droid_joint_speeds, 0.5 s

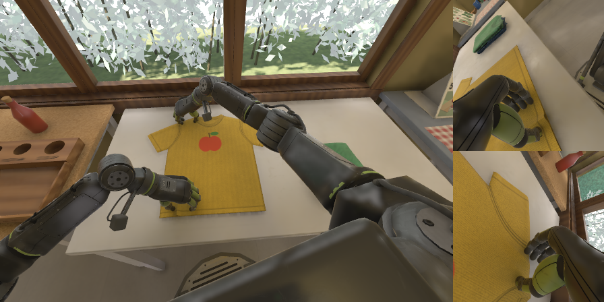R joints 67 9 -57 35 80 -53 -69, 687 -68 16, 30 -6 -95, 26 96 2, 38, tips 14 20 125, 21 75 126, 4 71 125, -12 72 122, -27 73 109. L joints 44 35 -62 115 79 -73 -39, 324 30 16, 0 -1 -100, 26 97 -1, 40, tips 15 -17 125, 21 -72 125, 4 -72 125, -12 -72 122, -27 -73 109. Torso joints 345. Base. Head -20 52. Camera 92 -25 547, 58 -21 -79, -34 -94 0

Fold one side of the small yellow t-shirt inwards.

[-0.02, 0.02, 0.03, 0.01, 0.03, 0.01, -0.03, 0.79, -0.001, 0.015, 0.000, 0.001, -0.016, 0.000, 0.000, -0.016, 0.000, 0.000, -0.016, 0.000, 0.000, -0.016, 0.000, 0.00, 0.00, 0.00, 0.00, 0.00, 0.00, 0.00, 0.78, 0.001, -0.014, 0.000, 0.000, 0.017, 0.000, 0.000, 0.015, 0.000, 0.000, 0.016, 0.000, 0.000, 0.016, 0.000, 0.000, 0.000, 0.000, 0.000, 0.00, 0.00]
